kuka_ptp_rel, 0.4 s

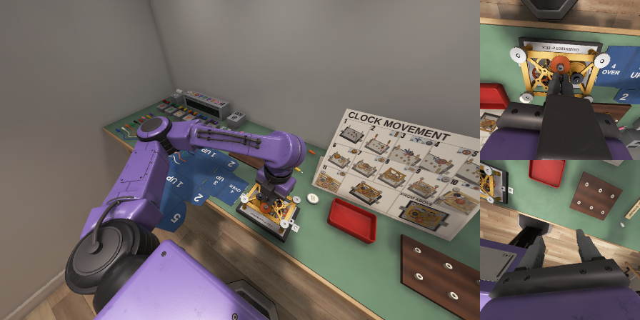R joints 152 57 69 108 75 143 -31, 370 -247 315, 0 0 -100, 46 -89 0, 62. L joints 94 43 97 123 -42 -119 -69, 386 99 89, 0 0 -100, 17 99 0, 7. Torso joints 670. Base. Head 32 46. Camera 118 43 537, 58 37 -72, 53 -85 0

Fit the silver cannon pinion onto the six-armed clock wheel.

L: PTP_REL {A1 0.12, A2 -0.01, A3 -0.02, A4 -0.02, A5 0.05, A6 0.02, A7 -0.01}
L: GRIP(21.8)
